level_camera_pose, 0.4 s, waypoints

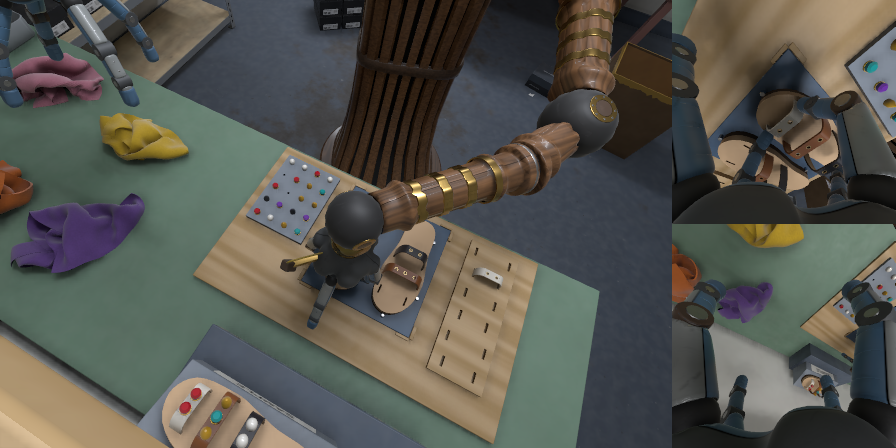R -380 392 442, -3 96 -28, 80 -14 -58, 195, tips 0 -110 179, 109 0 179, 0 109 179, -109 0 179. L 54 682 209, 2 100 7, -89 -1 46, 57, tips 0 39 179, 136 0 165, 0 -38 179, -138 0 164. Camera 743, 5 91 42, 100 -6 0
R405598361497596472580486442195t500500500i500500500m500500500r500500500 L514671302502600507411499546057t500500500i500500500m500500500r500500500

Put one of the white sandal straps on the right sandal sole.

L514668302502600507411499546062t500503500m500497500
